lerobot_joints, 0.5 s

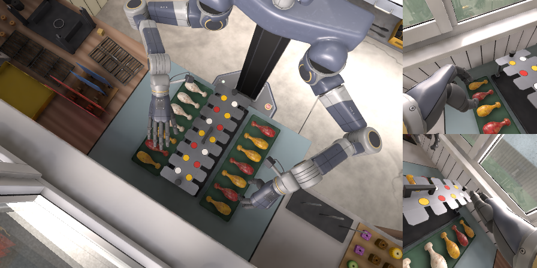R joints 61 81 -74 113 70 -59 22, 511 -156 202, 22 13 -97, 84 48 26, 30, tips 55 104 74, 27 143 97, 4 153 102, -18 145 98, -40 122 85. L joints 57 82 -66 91 81 -71 38, 568 219 221, 0 -40 -91, -100 0 0, 45, tips 15 -17 124, 24 -77 125, 6 -76 125, -10 -41 66, -22 -40 59. Torso joints 509. Base. Camera 648 85 1135, -18 -12 -98, -52 85 0
{"right_j1.pos": 61.4, "right_j2.pos": 81.3, "right_j3.pos": -73.5, "right_j4.pos": 112.6, "right_j5.pos": 69.9, "right_j6.pos": -59.5, "right_j7.pos": 21.9, "right_grip.pos": 31, "right_thumb_x.pos": 55.3, "right_thumb_y.pos": 103.7, "right_thumb_z.pos": 74.3, "right_index_x.pos": 26.7, "right_index_y.pos": 143.2, "right_index_z.pos": 96.8, "right_middle_x.pos": 4.3, "right_middle_y.pos": 153.3, "right_middle_z.pos": 102.1, "right_ring_x.pos": -17.8, "right_ring_y.pos": 144.8, "right_ring_z.pos": 98.0, "right_little_x.pos": -39.6, "right_little_y.pos": 122.5, "right_little_z.pos": 84.9, "left_j1.pos": 57.5, "left_j2.pos": 82.5, "left_j3.pos": -66.1, "left_j4.pos": 90.5, "left_j5.pos": 81.0, "left_j6.pos": -70.5, "left_j7.pos": 37.5, "left_grip.pos": 47, "left_thumb_x.pos": 14.8, "left_thumb_y.pos": -16.8, "left_thumb_z.pos": 124.1, "left_index_x.pos": 24.1, "left_index_y.pos": -76.7, "left_index_z.pos": 125.2, "left_middle_x.pos": 6.4, "left_middle_y.pos": -76.5, "left_middle_z.pos": 124.9, "left_ring_x.pos": -9.8, "left_ring_y.pos": -40.6, "left_ring_z.pos": 66.0, "left_little_x.pos": -21.7, "left_little_y.pos": -39.6, "left_little_z.pos": 59.4, "t1.pos": 509.2, "forward.pos": 0.0, "left.pos": 0.0, "turn_left.pos": 0.0}

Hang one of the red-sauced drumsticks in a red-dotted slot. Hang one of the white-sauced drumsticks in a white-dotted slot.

{"right_j1.pos": 60.8, "right_j2.pos": 81.1, "right_j3.pos": -73.9, "right_j4.pos": 111.4, "right_j5.pos": 69.9, "right_j6.pos": -59.1, "right_j7.pos": 21.2, "right_grip.pos": 30, "right_thumb_x.pos": 55.6, "right_thumb_y.pos": 103.7, "right_thumb_z.pos": 74.2, "right_index_x.pos": 26.7, "right_index_y.pos": 143.2, "right_index_z.pos": 96.7, "right_middle_x.pos": 4.0, "right_middle_y.pos": 153.0, "right_middle_z.pos": 101.7, "right_ring_x.pos": -17.9, "right_ring_y.pos": 144.7, "right_ring_z.pos": 98.1, "right_little_x.pos": -39.5, "right_little_y.pos": 122.6, "right_little_z.pos": 84.8, "left_j1.pos": 56.8, "left_j2.pos": 82.3, "left_j3.pos": -66.4, "left_j4.pos": 89.3, "left_j5.pos": 80.9, "left_j6.pos": -70.3, "left_j7.pos": 37.0, "left_grip.pos": 46, "left_thumb_x.pos": 15.0, "left_thumb_y.pos": -16.2, "left_thumb_z.pos": 124.1, "left_index_x.pos": 24.1, "left_index_y.pos": -76.7, "left_index_z.pos": 125.2, "left_middle_x.pos": 6.4, "left_middle_y.pos": -75.9, "left_middle_z.pos": 124.8, "left_ring_x.pos": -9.8, "left_ring_y.pos": -40.6, "left_ring_z.pos": 65.5, "left_little_x.pos": -21.2, "left_little_y.pos": -39.5, "left_little_z.pos": 58.8, "t1.pos": 509.2, "forward.pos": -59.2, "left.pos": -0.1, "turn_left.pos": 0.0}
